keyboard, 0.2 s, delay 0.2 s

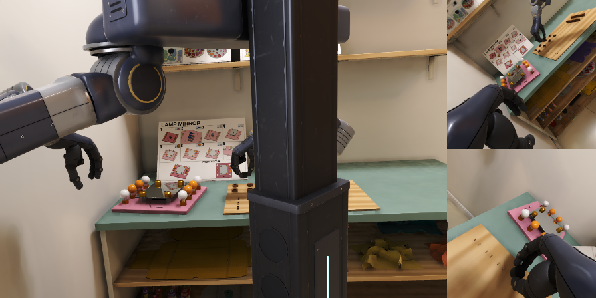R 57 356 1256, 0 100 0, -99 0 -14, 15, tips 15 31 124, 24 61 125, 6 60 125, -10 42 56, -22 42 51. L -339 216 796, 4 99 13, -29 14 -95, 41, tips 15 -19 124, 24 -75 125, 6 -74 125, -10 -40 66, -21 -39 60. Base. Camera 460, -1 20 98, 100 6 0

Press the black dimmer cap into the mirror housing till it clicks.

R> a45 s10 e1 x15 thumb -1 0 0 L> x1
